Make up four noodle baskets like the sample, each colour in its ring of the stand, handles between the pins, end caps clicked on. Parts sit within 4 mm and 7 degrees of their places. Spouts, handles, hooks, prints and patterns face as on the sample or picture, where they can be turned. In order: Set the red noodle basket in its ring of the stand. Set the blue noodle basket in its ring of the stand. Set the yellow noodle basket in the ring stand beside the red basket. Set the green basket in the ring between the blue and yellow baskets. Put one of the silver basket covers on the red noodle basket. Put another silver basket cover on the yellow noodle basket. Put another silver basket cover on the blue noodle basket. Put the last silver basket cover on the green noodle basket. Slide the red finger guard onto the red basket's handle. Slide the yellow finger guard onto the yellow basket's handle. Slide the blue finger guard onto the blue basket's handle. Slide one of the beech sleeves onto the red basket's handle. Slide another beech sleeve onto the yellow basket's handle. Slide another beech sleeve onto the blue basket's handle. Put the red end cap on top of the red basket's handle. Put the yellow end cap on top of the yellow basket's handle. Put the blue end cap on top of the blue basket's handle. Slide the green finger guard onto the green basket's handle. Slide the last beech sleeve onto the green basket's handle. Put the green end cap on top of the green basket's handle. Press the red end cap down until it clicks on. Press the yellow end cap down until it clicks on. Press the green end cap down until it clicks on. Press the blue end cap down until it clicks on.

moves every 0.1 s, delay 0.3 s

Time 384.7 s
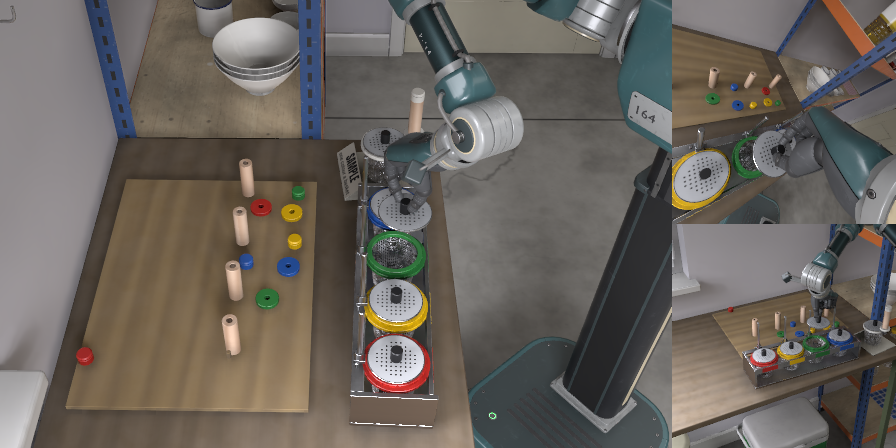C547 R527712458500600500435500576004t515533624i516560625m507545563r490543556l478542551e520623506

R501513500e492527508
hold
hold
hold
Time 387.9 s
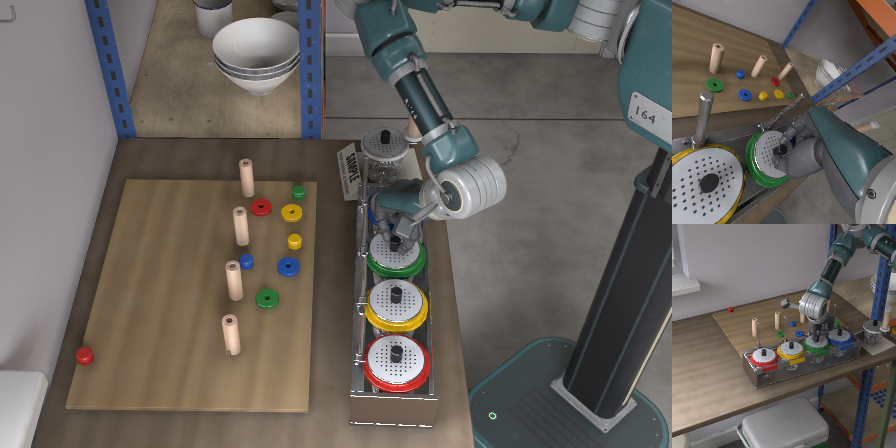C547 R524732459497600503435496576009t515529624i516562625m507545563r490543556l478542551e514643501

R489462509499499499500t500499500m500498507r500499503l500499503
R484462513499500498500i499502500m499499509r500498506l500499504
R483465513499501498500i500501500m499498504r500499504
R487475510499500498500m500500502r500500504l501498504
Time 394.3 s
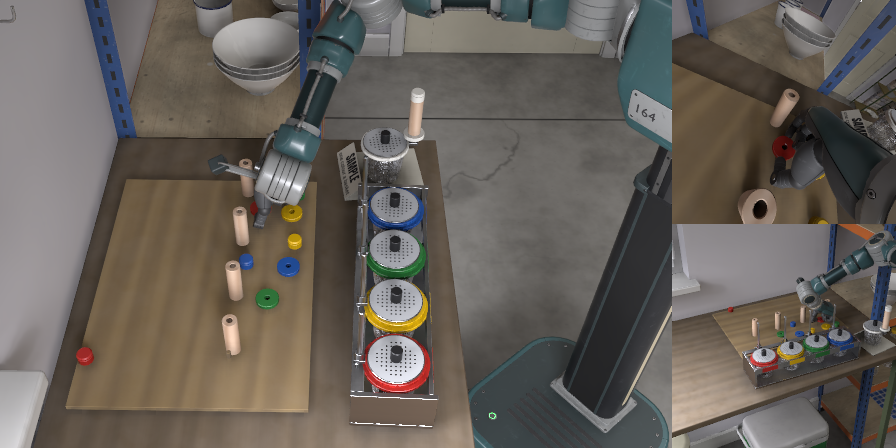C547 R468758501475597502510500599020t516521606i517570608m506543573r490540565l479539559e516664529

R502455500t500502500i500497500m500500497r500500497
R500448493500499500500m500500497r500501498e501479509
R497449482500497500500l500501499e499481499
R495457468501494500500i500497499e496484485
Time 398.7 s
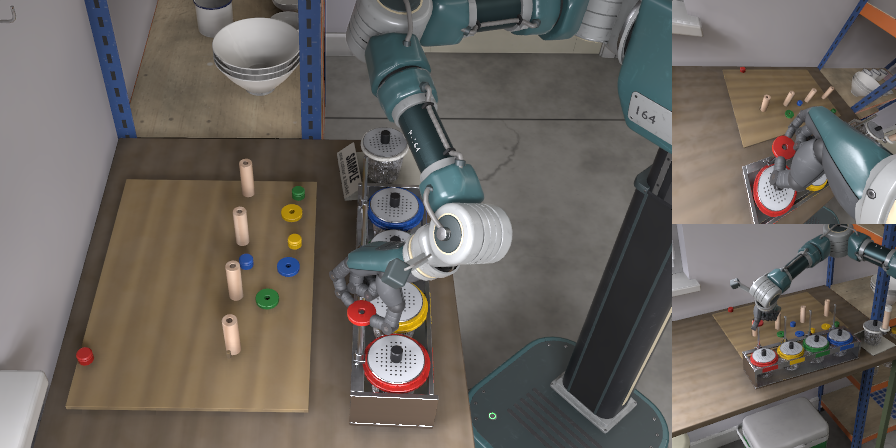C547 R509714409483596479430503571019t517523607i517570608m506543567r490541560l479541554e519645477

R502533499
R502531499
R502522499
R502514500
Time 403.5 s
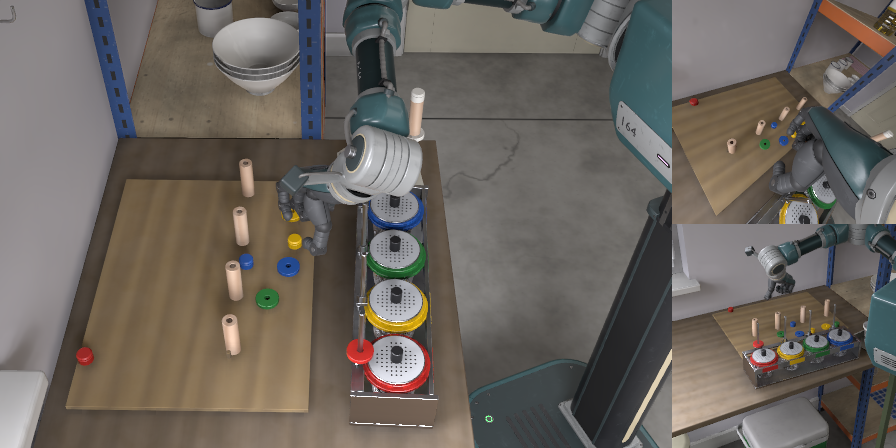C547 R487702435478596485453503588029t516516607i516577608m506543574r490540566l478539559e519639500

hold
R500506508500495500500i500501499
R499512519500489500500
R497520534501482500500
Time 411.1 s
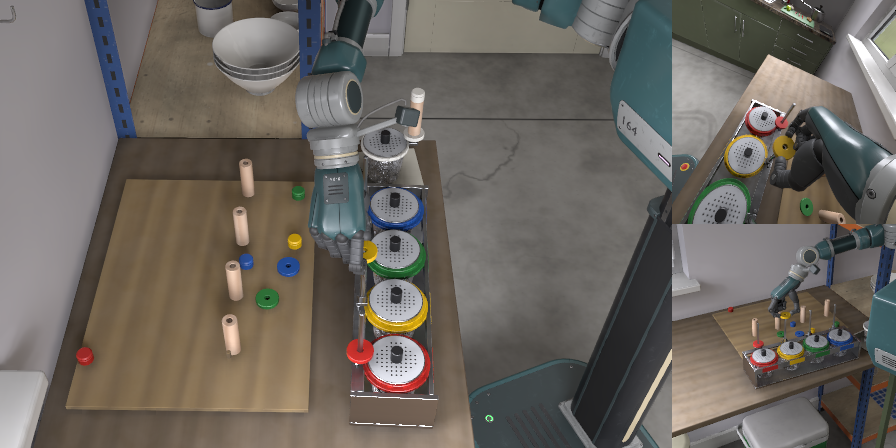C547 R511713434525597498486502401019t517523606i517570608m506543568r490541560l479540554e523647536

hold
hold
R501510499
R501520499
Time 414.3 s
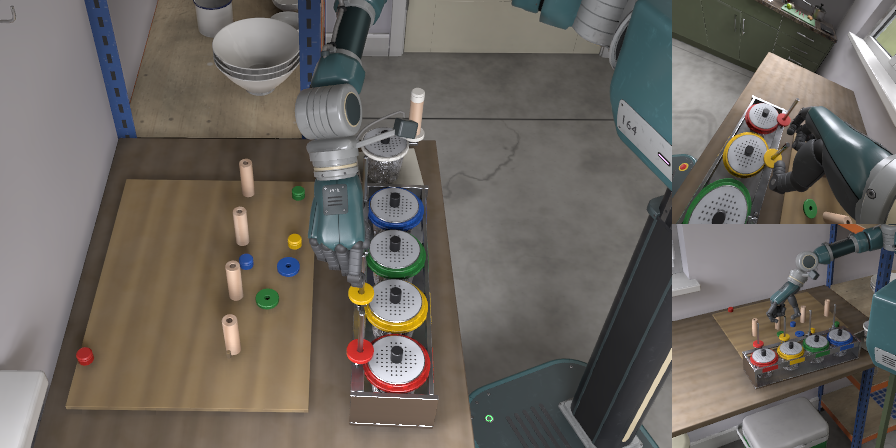C547 R511715434525597498486502401028t516517607i516577608m506543574r490540566l478539559e522649535

R476508529500523500500
R472519534500527500500e514500527
R471526535500528501500e514500525
R471531534500528501500e512504521
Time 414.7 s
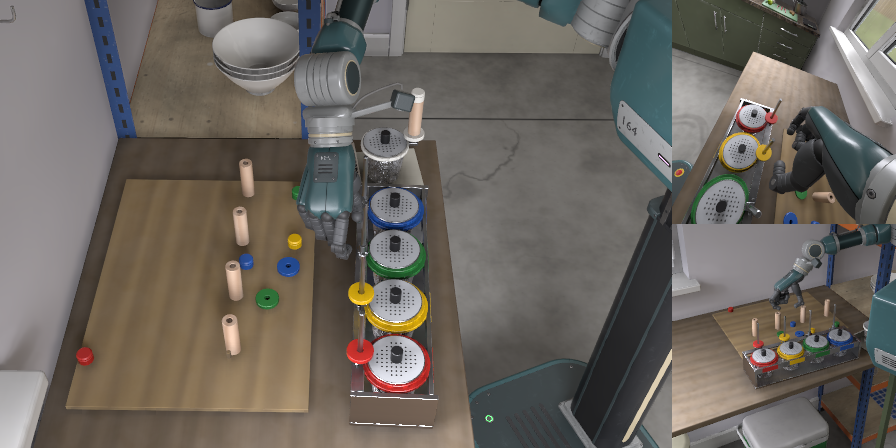C547 R504709442524597493466501406028t516517607i516577608m506543574r490540566l478539559e527645544

R473533533500527501500e509506515
R474536531500526501500
R475538529500524501500
R479543525500521501500
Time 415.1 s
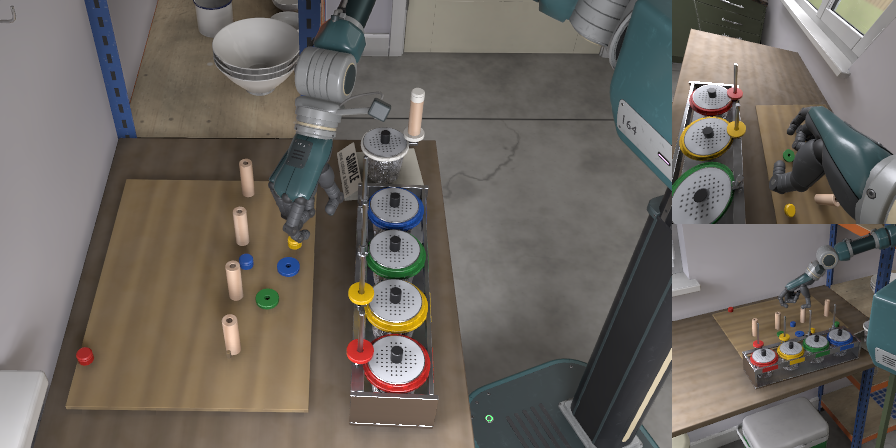C547 R493719454520597485437501422028t516517607i516577608m506543574r490540566l478539559e531646551

R483546520500517501500
R490545512500511501500
R495540506500506500500
R499528502500503500500
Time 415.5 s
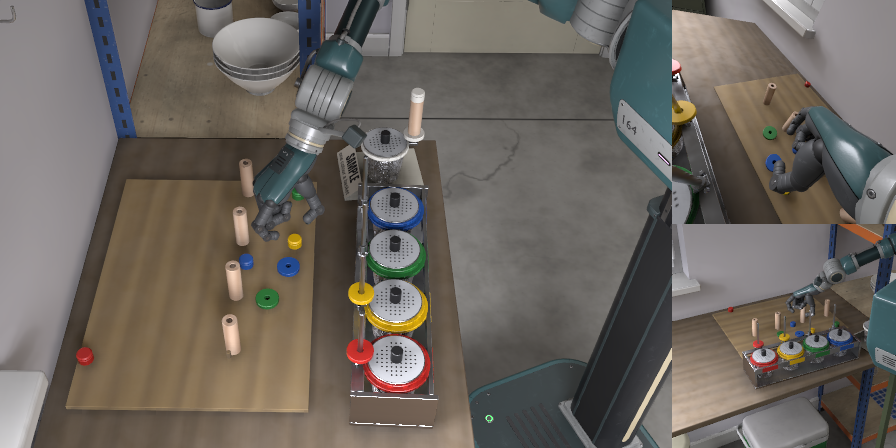C547 R483738467513597479415500448028t516517607i516577608m506543574r490540566l478539559e532653554

R501516501
R501506499
hold
hold
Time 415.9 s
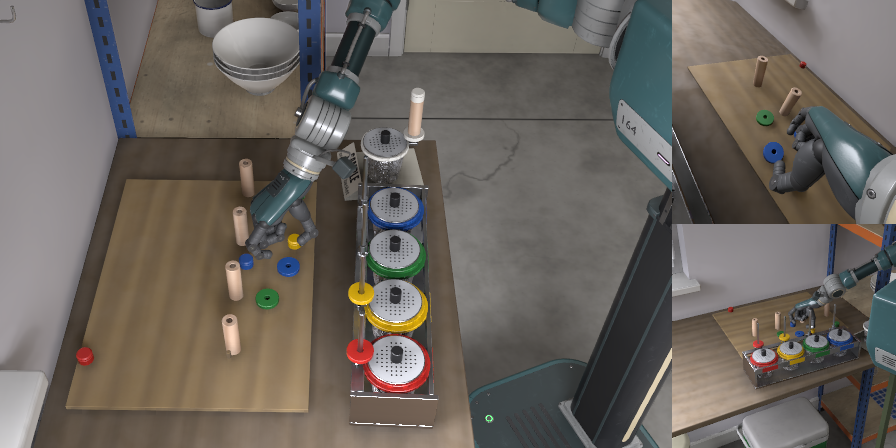C547 R481751469512597479412501453028t516517607i516577608m506543574r490540566l478539559e531661552

hold
R502499500
hold
hold
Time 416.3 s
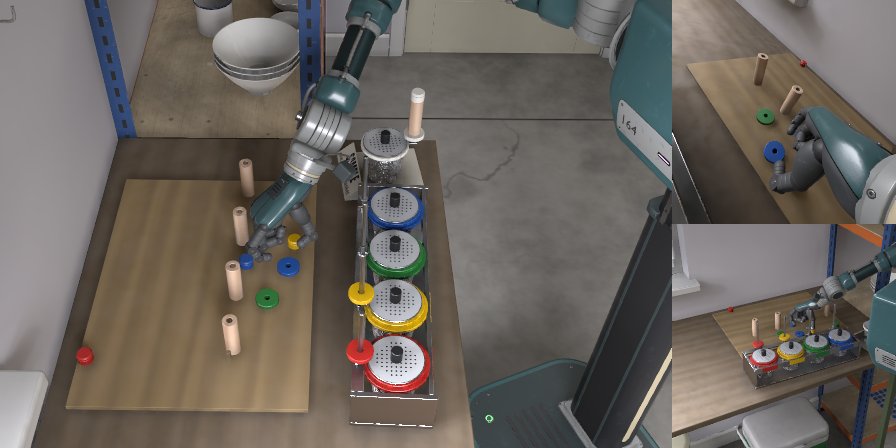C547 R481751468512597479412500453028t516517607i516577608m506543574r490540566l478539559e531661552

hold
R504510496501500501500
R505519494501501501500
R505522494
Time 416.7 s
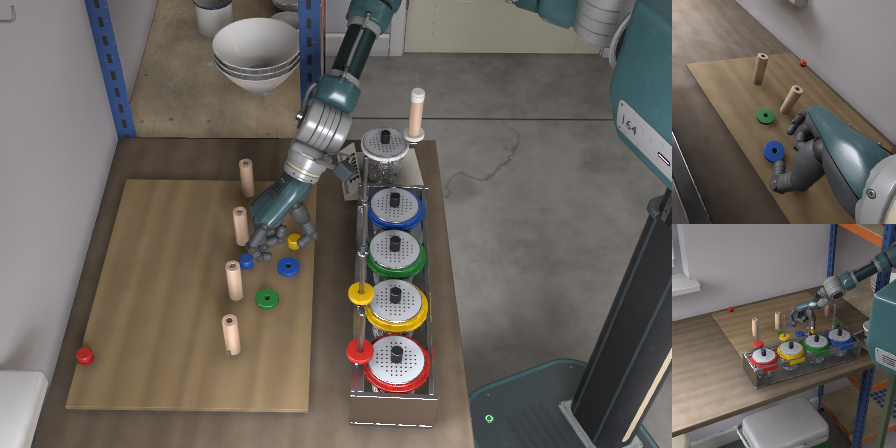C547 R481751468512597479412500453028t516517607i516577608m506543574r490540566l478539559e531661552

R502514497
R502507499
hold
hold
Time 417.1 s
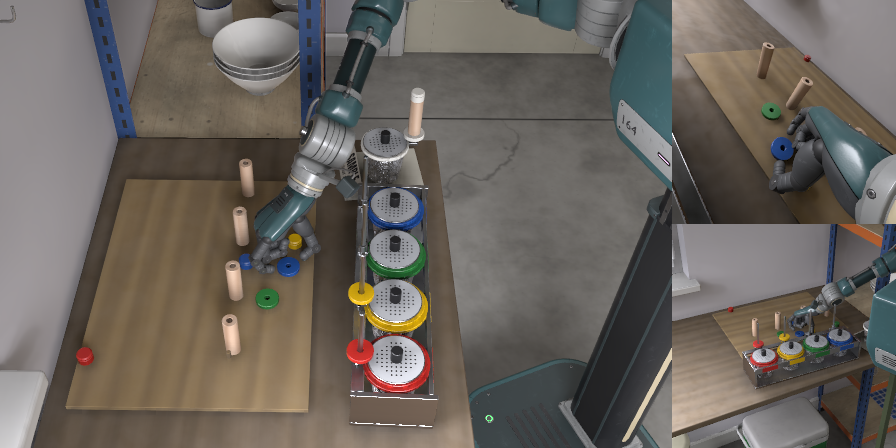C547 R482758467511597480412500453028t516517607i516577608m506543574r490540566l478539559e530666550

Ri500500499
hold
hold
Rt501505500i501494501
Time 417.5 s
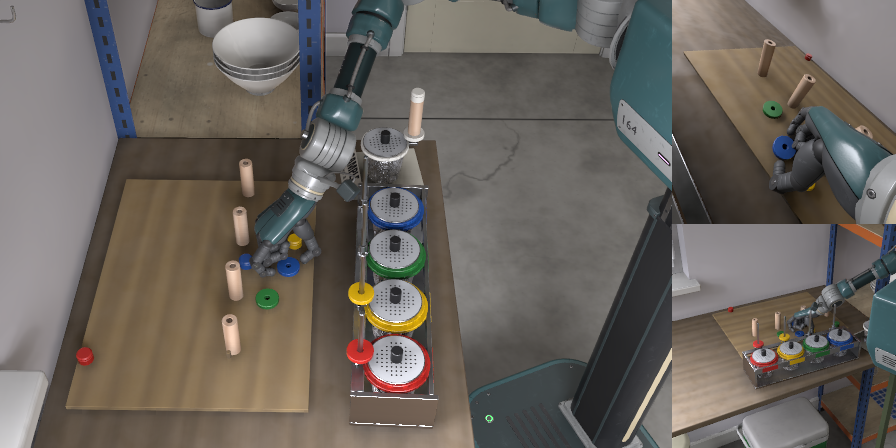C547 R482759467511597479412500453028t516517607i516577608m506543574r490540566l478539559e531667550

Rt501511500i501489501
Rt501512500i501488501
Rt500507500i500495500
Rt499497499i500498498r500500499
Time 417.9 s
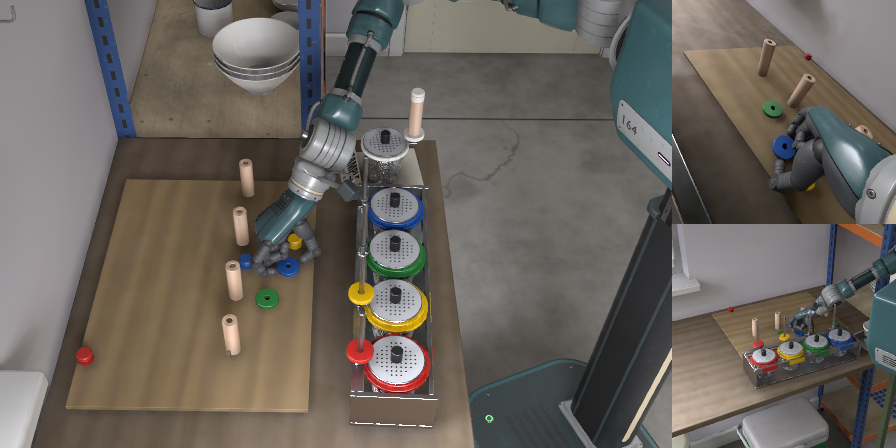C547 R482759467511597480412500453021t517522607i517572608m506543574r490540566l478539559e531667550

Rt499499498i501497497m500500497r500500497l501500497
R502495499e499493500
R502484499t500504499i500496499m500500497r500500497
R501468499i500496500m500500497r500500497l500500498
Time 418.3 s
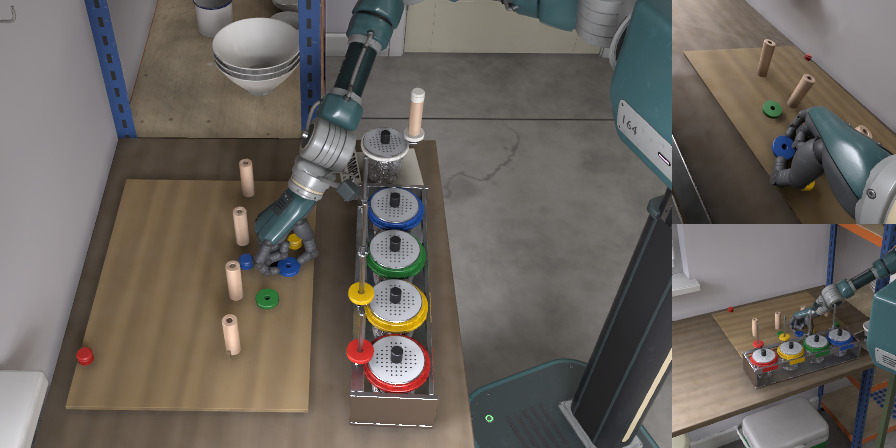C547 R482759467511597479412500453020t516521607i517569607m506543573r490540565l479539559e531667550

R503455500500499500500m500500497l500500498
R504445502500498500500m500500497r500500497l500501498
R507442504500496500500m500500497r500501498
R512445508501492500500e515472518
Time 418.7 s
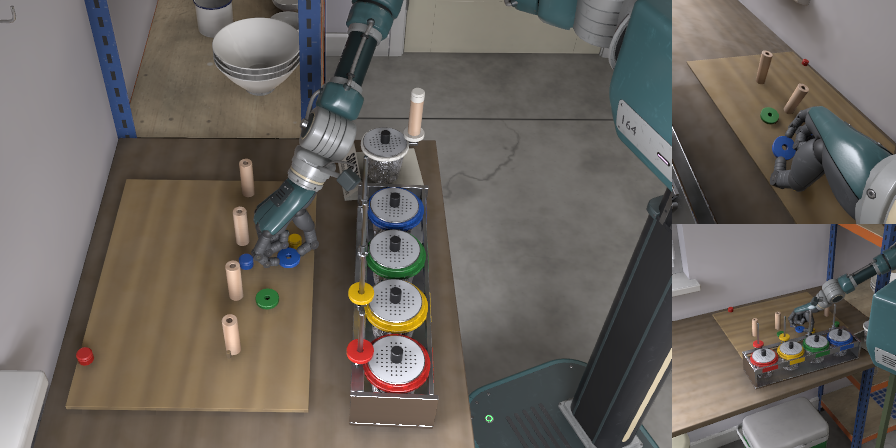C547 R482748467511597479412500453019t517522607i517569608m506543569r490540561l479539555e531660553

R518451512500486500500t500502499m500501498r500501499l500501499e519477521
R522458516500482500500
R525465519500481499500
R526471519500480499500
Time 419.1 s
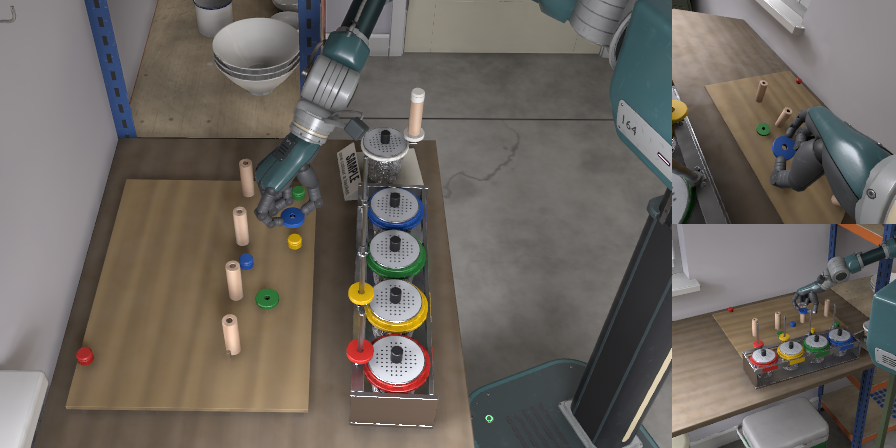C547 R486726470512597481417500444019t517523607i517569608m506544566r490541559l479540554e538649561

R526476518500479499500
R526480518500479500500
R526484519500480500500
R524489518500481500500
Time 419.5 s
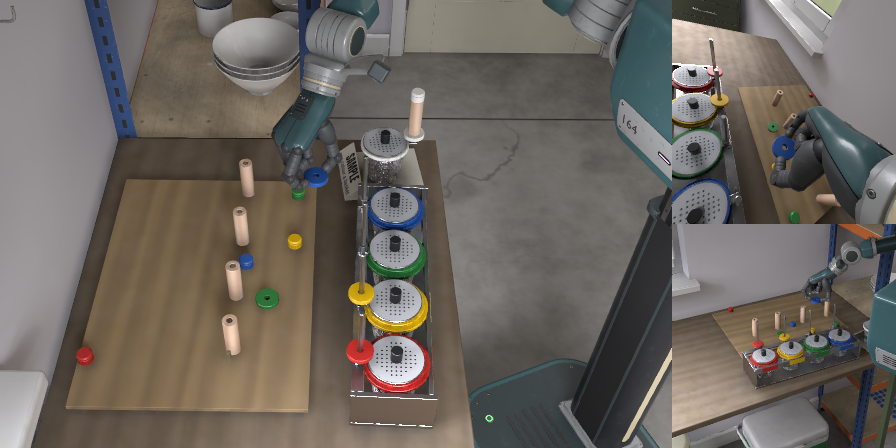C547 R496714478518597485435500424019t517523607i517569608m506544565r490541559l478541553e548649570

R520495515500484499500
R515499511500488499500
R510500507500492499500
R506500503
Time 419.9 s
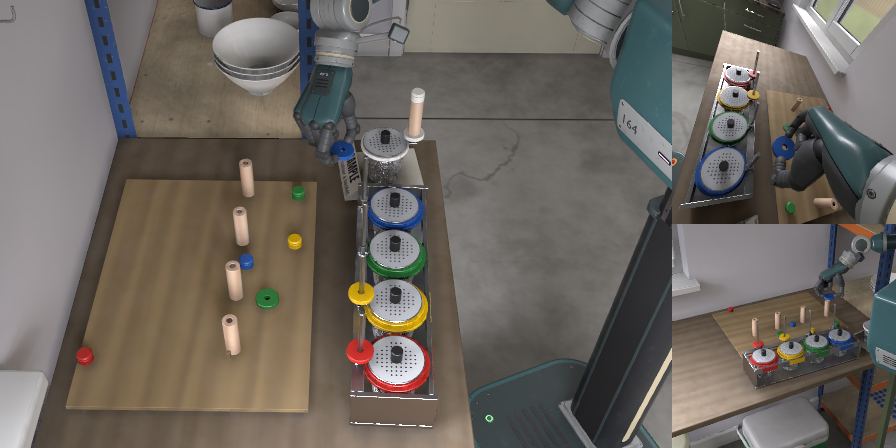C547 R505709485521597489456500410019t517523607i517569608m506544565r490541559l478541553e555652576

R504500501501498500500
hold
hold
hold
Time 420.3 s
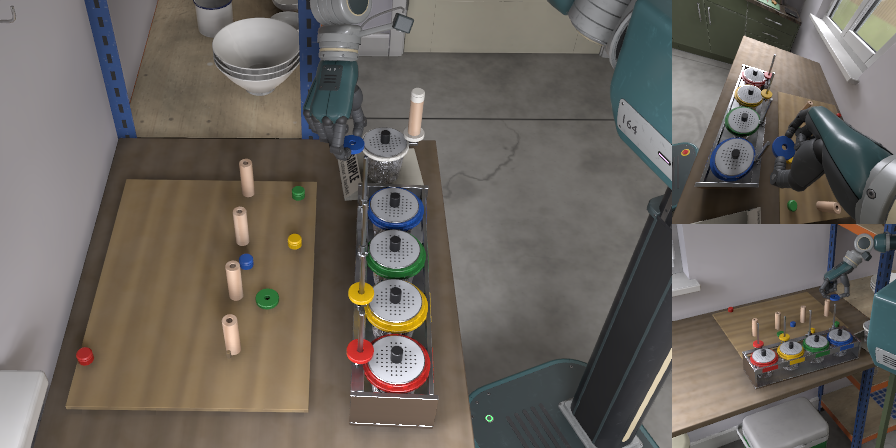C547 R508710487523597491463500407019t517523607i517569608m506544565r490541559l478541553e556653577

R501499499
hold
hold
R508501495
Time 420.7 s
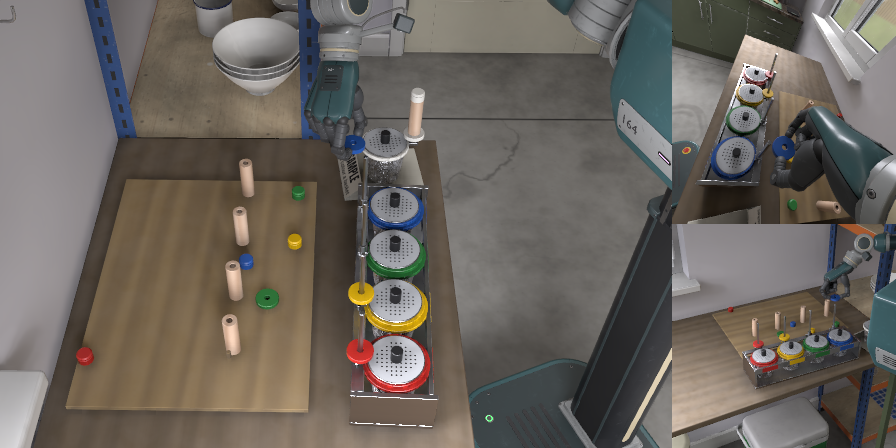C547 R508710487523597492463501407019t517523607i517569608m506544565r490541559l478541553e556652576

R515503491501500499500
R516506491
R512507493501500499500
R507508496
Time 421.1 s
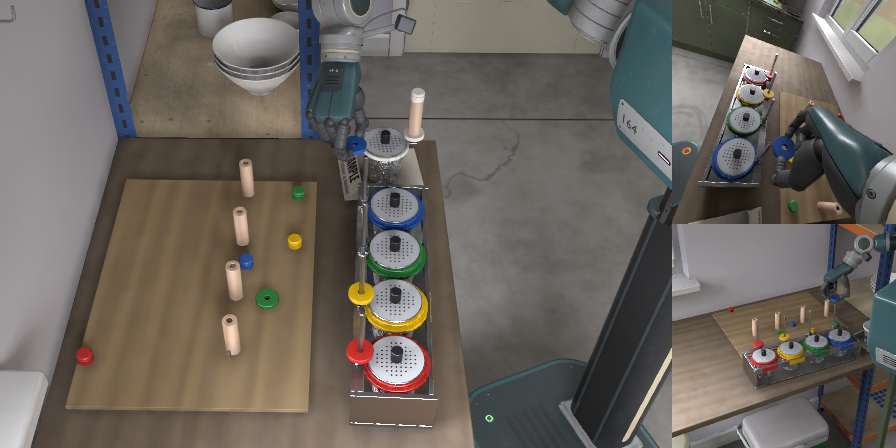C547 R509710486523597492463501407019t517523607i517569608m506544565r490541559l478541553e556652576

R503507498
hold
hold
hold
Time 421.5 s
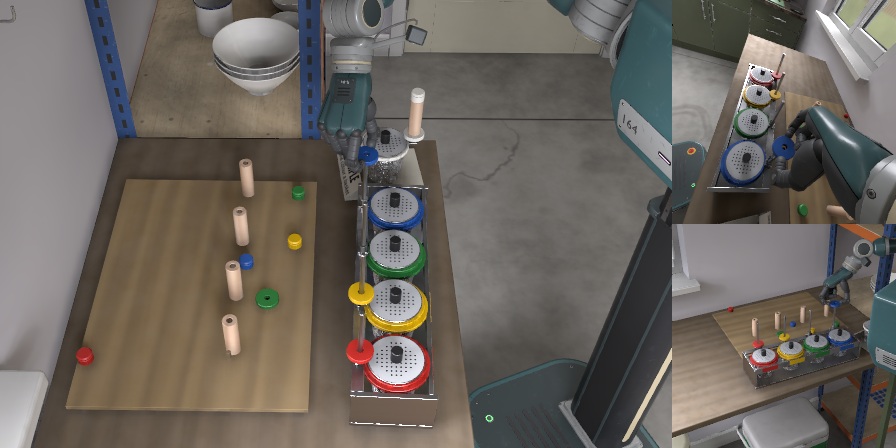C547 R513713484524597493463502407019t517523607i517569608m506544565r490541559l478541553e555653576

hold
hold
R502509499
R502520499
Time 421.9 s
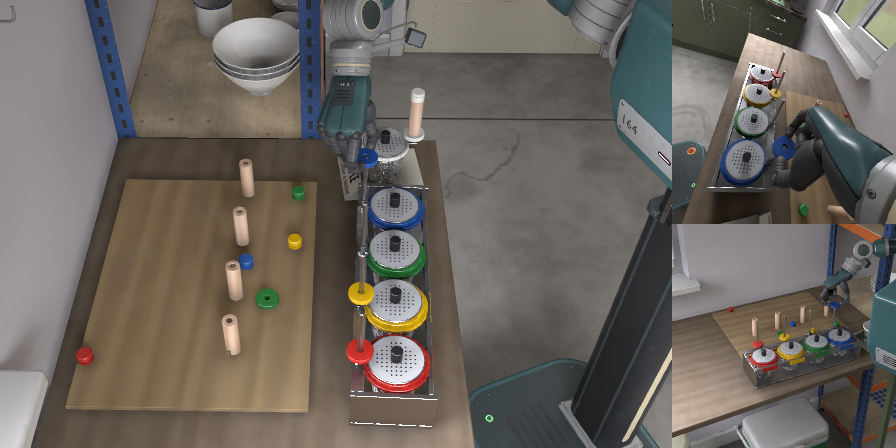C547 R513714484524597493463502407019t517523607i517569608m506544565r490541559l478541553e555653576

R501530499
R501533499e494502495
R502534499e492501494
R502530499e493503496
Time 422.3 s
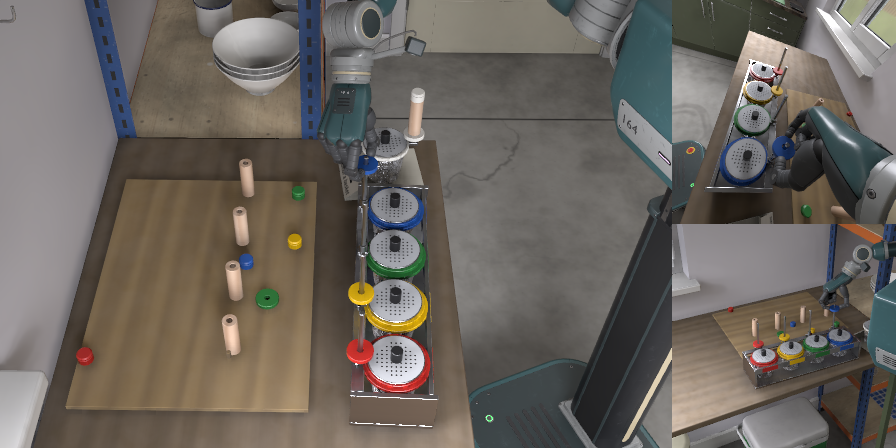C547 R513719484524597493463502407019t517523607i517569608m506544565r490541559l478541553e555653576

R502523499e494506497
R501514499
hold
R501501500500501500500
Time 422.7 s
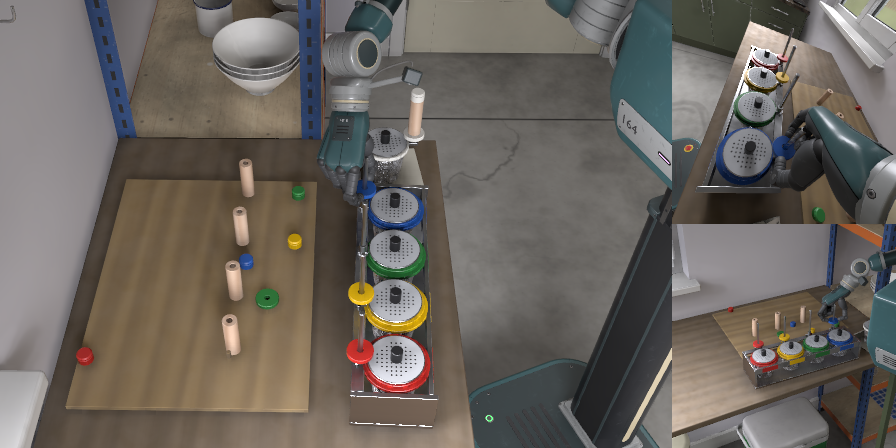C547 R513733484524597493463502407019t517523607i517569608m506544565r490541559l478541553e551655573

hold
hold
R502499499
Rt500501500i501498499
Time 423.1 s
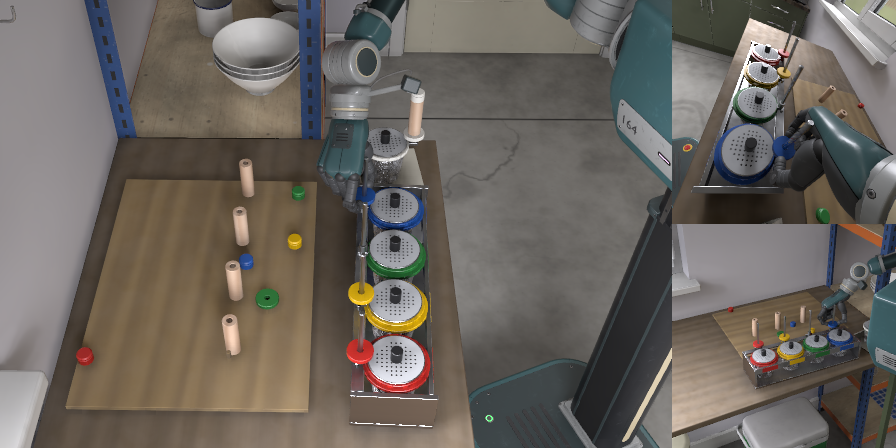C547 R513734484524597493463502407019t517523607i517569608m506544565r490541559l478541553e550655573

R501500499t501500500i500499500
Rt500499500i500501500
R501501499t499498500i499502500
Rt499497500i500502500
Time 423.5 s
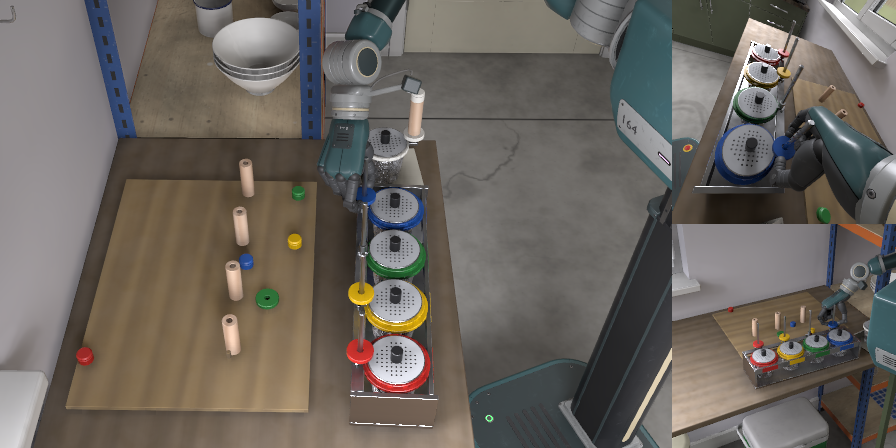C547 R513734484524597493463502407019t517523607i517570608m506544565r490541559l478541553e550655573

R502499499t499497500i499503500
Rt499496500i499506499m500499503r500500502l500500502
R502498499m500500506l500500503
R502498500m500500506
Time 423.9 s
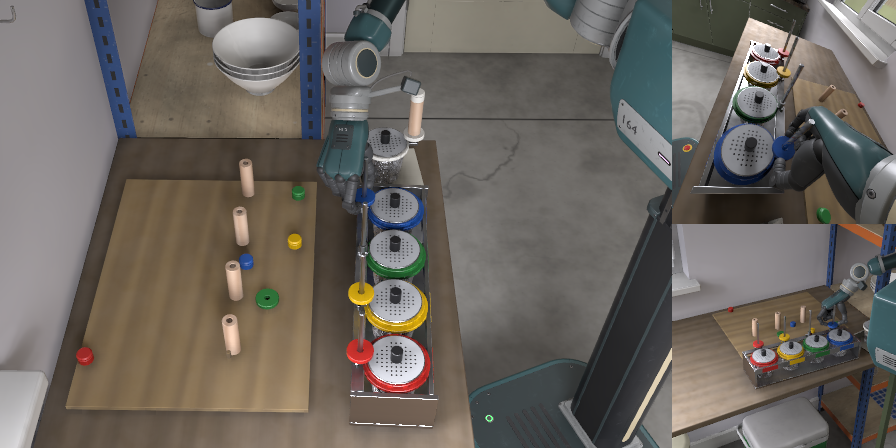C547 R513735484524597493463502407023t517520607i517572609m506544565r490541559l478541553e550655573

R501497500m500500505r500500502l501498503
R501491500m500500503l501498503
R501481499m500500502r500500502
R502469499r500500502l500500502
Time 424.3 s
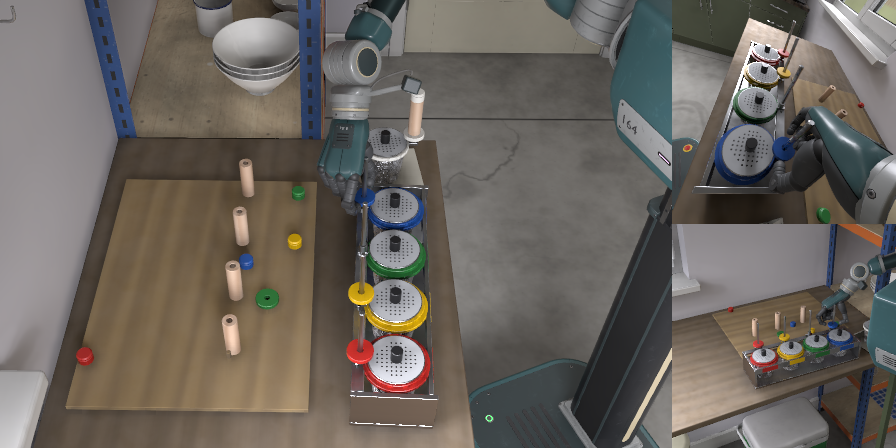C547 R513734484524597493463502407029t516517607i516578608m506544572r490541561l478540557e551655573

R502460499
R502454500r500500502
R502453500500499500500
R501460499501499501500r500499501
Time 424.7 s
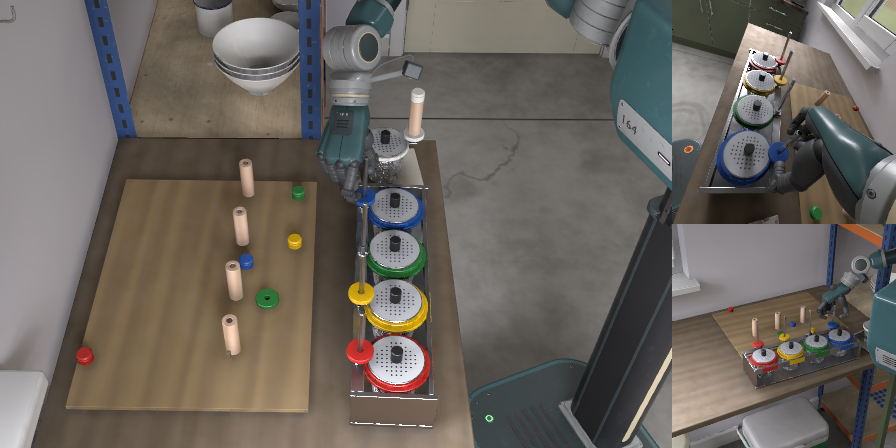C547 R513723484524597493462502407029t516517607i516578608m506544574r490541564l479539559e553654575

R499473497501500503500r500499501
R495485494502500506500
R492492492503500509500
R490494490504500512500
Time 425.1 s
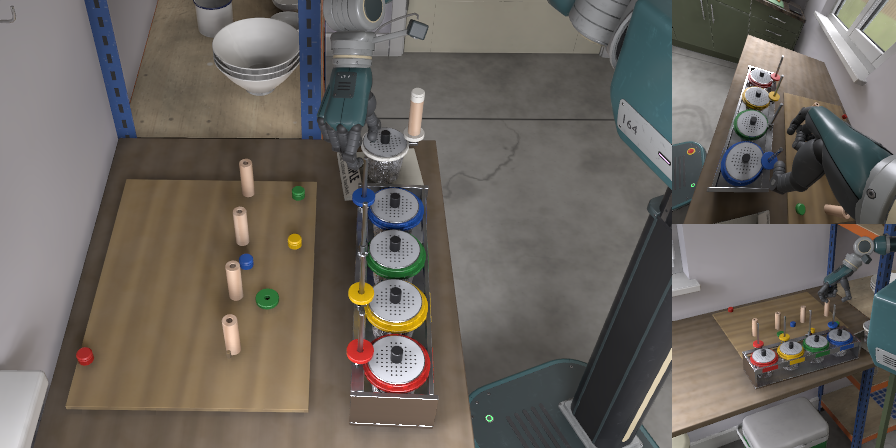C547 R512708484522597493463502407029t516517607i516578608m506544574r490540566l479539560e556653576

R489496489504500513500
R491497491503500512500
R494498494502500508500
R498499497501500505500
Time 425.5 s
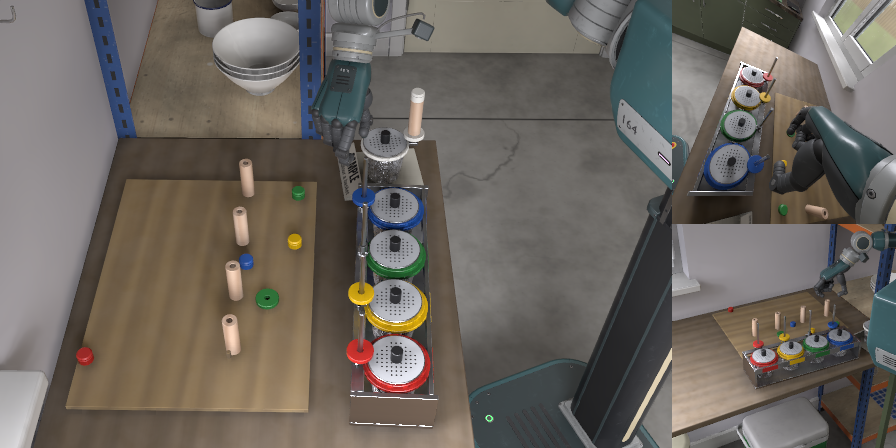C547 R508705481510599497463501407029t516517607i516578608m506544574r490540566l479539560e554652575

hold
hold
hold
Rt501500501i500500502
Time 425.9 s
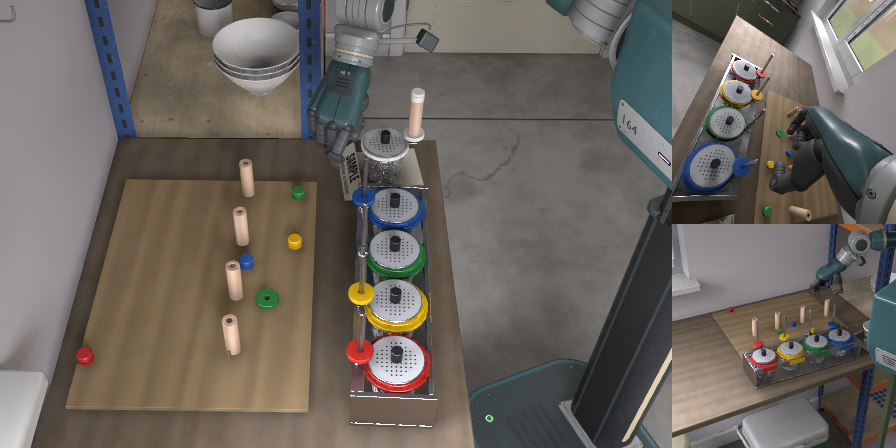C547 R505705479500600500463500407029t516517607i516578608m506544574r490540566l479539560e552651574

Rt502496508i499506510
Rt502486515i499517516
R501499499t498477514i499522513
Rt499477507i501516505
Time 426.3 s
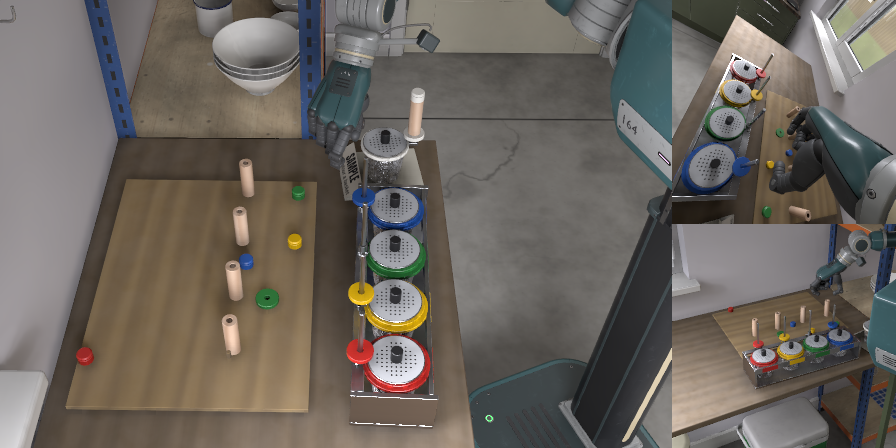C547 R505705479500600500463500407030t516516608i516578609m506544574r490540566l479539560e552651574

Rt499487501i501509499
Rt499495500
Rt499498500
Rt499498500i500501500
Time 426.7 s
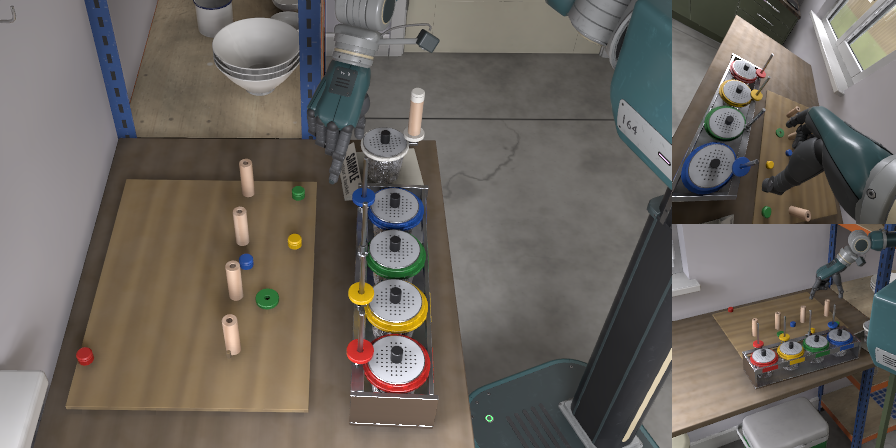C547 R505705479500600500463500407068t516490623i515603624m506544574r490540566l479539560e552651574

hold
hold
R494505495500503500500t500507501i500490502e494494494
R484510489500506500500t500513502i500485502e487494490
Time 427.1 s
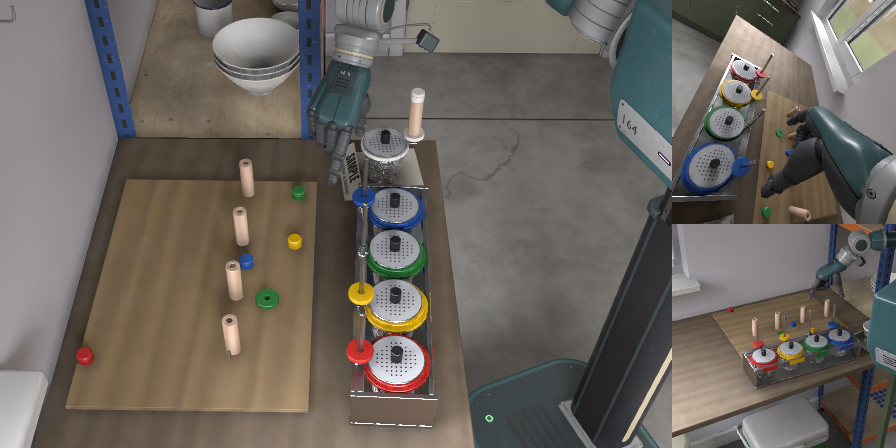C547 R505705479500600500463500407072t515488623i515606623m506544574r490540566l479539560e552651574

R472517482500511500500t500516501i500484501e478495482
R466522478500514500500t500512500i500487500e472496474
R462524476500516500500t500510500i500488500e470496470
R460524476500516501500t500511500i500488500e471498468
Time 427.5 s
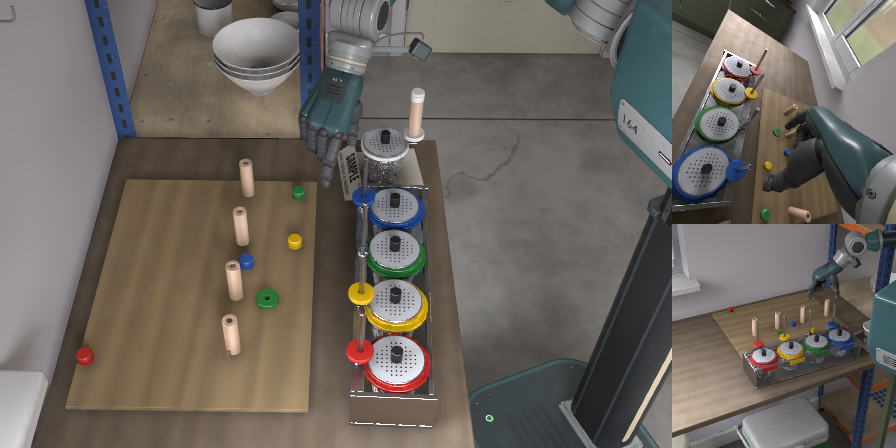C547 R501707477500600500458500409056t515497625i515593625m506544574r490540566l479539560e549649571

R460525476500516501500t500513500i500489500e471500464
R460525475500516501500t500510500i500495500
R460525475500517501500t500498500
R460525475500516501500t500502499i500494499m500500499r500500499l500500499
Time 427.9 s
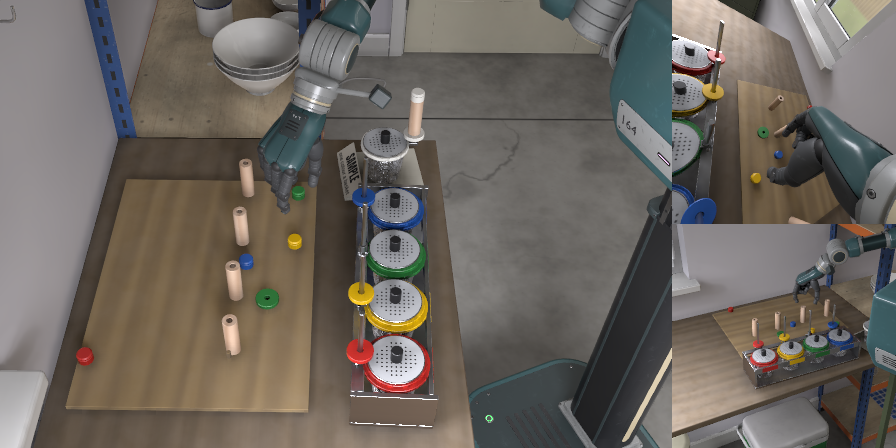C547 R485717468500600500440501420033t515512625i515577625m506544574r490540566l479539560e537647560

R465522478500514501500t500501500i500498500m500500501r499500500l501500500
R471518482500512501500t500505500
R481511488500509501500t500502500i500499500m500500501
R489506493500505501500t500506499i500493499m500500498r500501498l500500498
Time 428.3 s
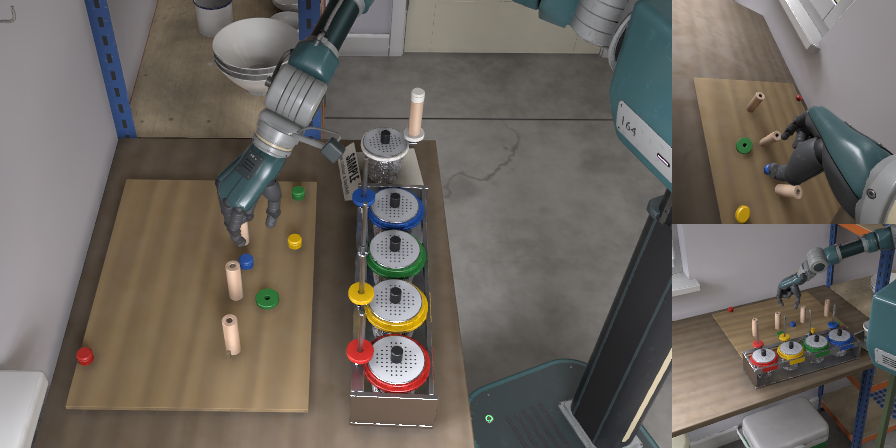C547 R468728458500600500424501435025t515517624i515571625m506544573r490540565l479539559e526650544

R496502497500502501500t500502500i500499500m499500500r501500500l499500500
Ri500503500m500500501r500500501l500500501
Rm500500501
Rl501500500
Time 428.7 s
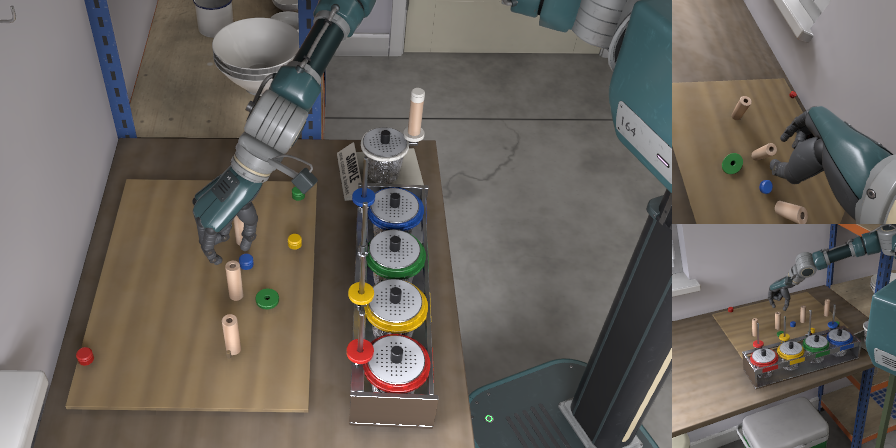C547 R460732454500600501418500443018t515523624i515568625m506544573r490540565l478539559e522653534

hold
hold
R503507497500501500500
R505515495e497506492
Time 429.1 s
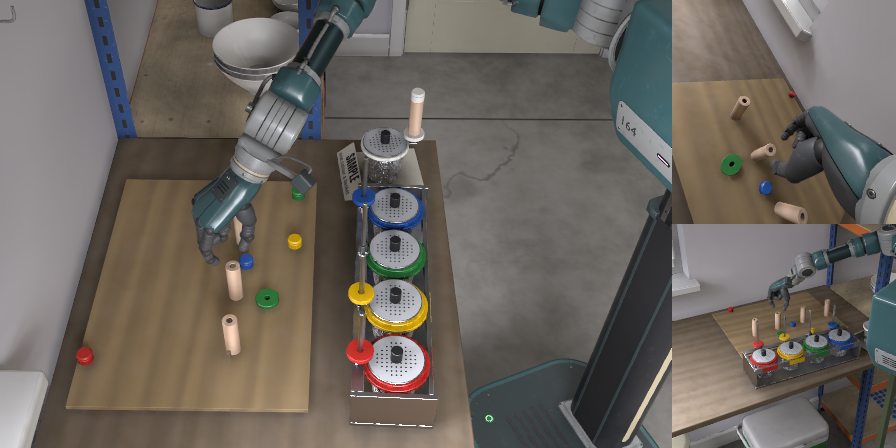C547 R460732454500600500417500444021t515522624i515572625m506544574r490540566l479539560e522654534

R504521495500501500500e496508491
R502521497
R502517499
R502511500
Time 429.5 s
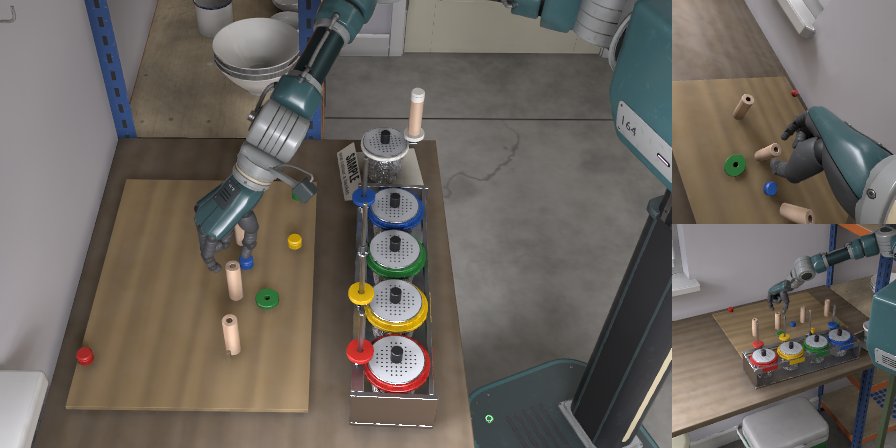C547 R461736453500600500417500444021t515522624i515572625m506544574r490540566l479539560e521655532

hold
R502501499
hold
hold
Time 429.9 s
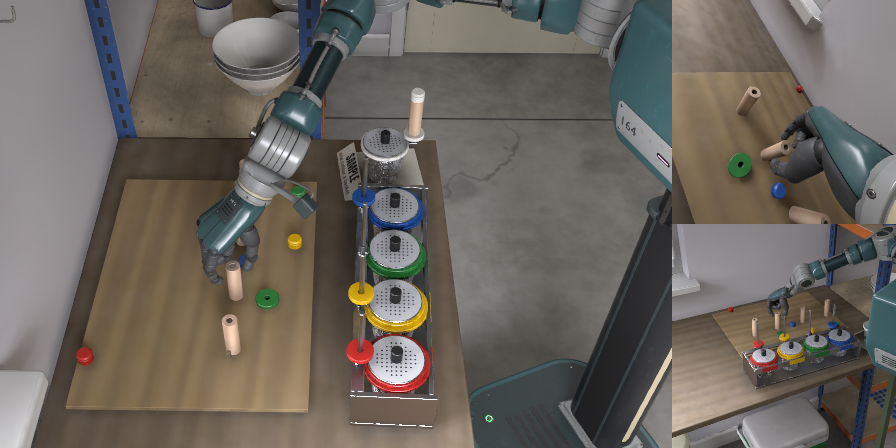C547 R461743453500600500417500445021t515522624i515572625m506544574r490540566l479539560e521658530

hold
Rt500503500i500499500
Rt500509500i500493500
Rt500512500i500490500
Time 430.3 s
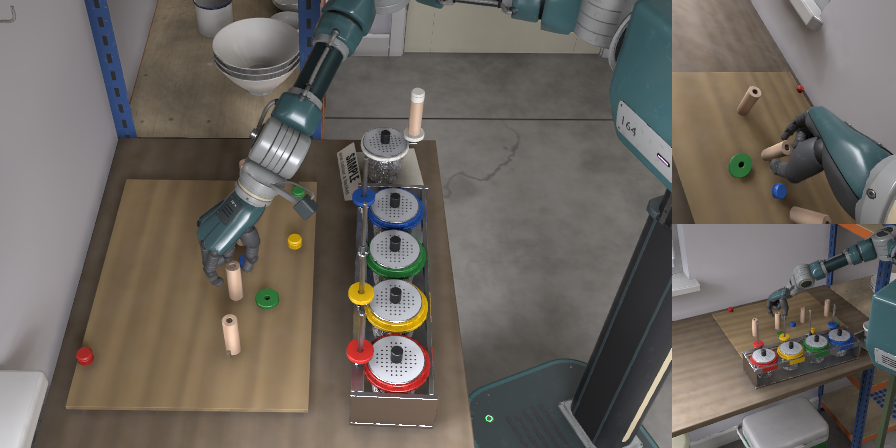C547 R461743452500600500417500445021t515522624i515572625m506544574r490540566l479539560e521658530

Rt500510500i500490500
Rt500504500i500496500
Rt500502499i500497499
Rt501507497i501493498m500500498r500500498l500500498
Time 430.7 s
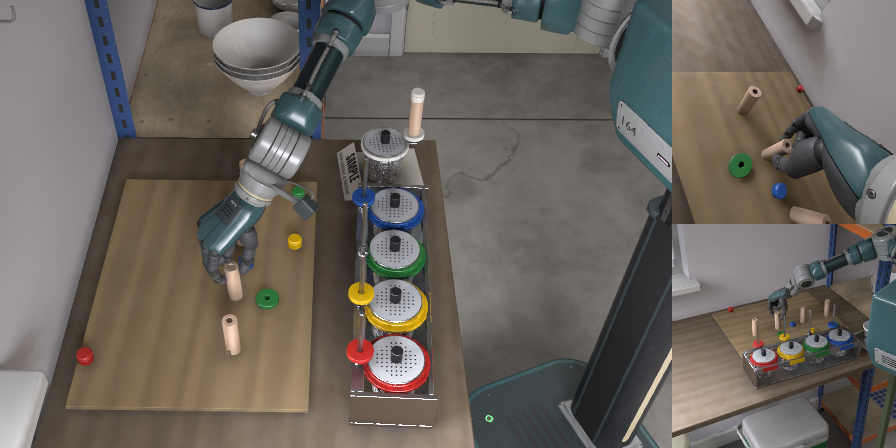C547 R461743452500600500417500444008t515531625i515565626m506544574r490540566l479539560e521658530

Rt501511496i502490497m500500497r500500497
Rm500500497r500500497l501500497
Rt500511497i501489497m500500497r500500497
Rt500507498i500492498m500500497r500500497l501501497
